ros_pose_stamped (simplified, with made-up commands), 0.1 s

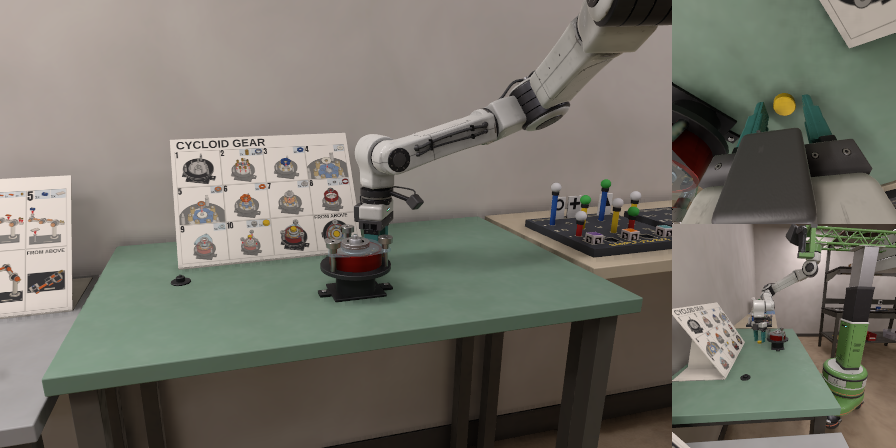R 707 234 22, 0 0 -100, 82 -58 0, 50. Base. Camera -262 557 389, 93 -22 -28, -24 -97 -1
pose: {position: {x: 0.7072, y: 0.2342, z: 0.0225}, orientation: {x: 0.888, y: 0.460, z: -0.003, w: 0.001}}
gripper: {position: 0.0504}
base: {forward: 0.0000, left: 0.0000, turn_left: 0.000}

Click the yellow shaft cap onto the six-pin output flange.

pose: {position: {x: 0.7066, y: 0.2334, z: 0.0141}, orientation: {x: 0.888, y: 0.460, z: 0.001, w: 0.000}}
base: {forward: 0.0000, left: -0.0002, turn_left: 0.000}
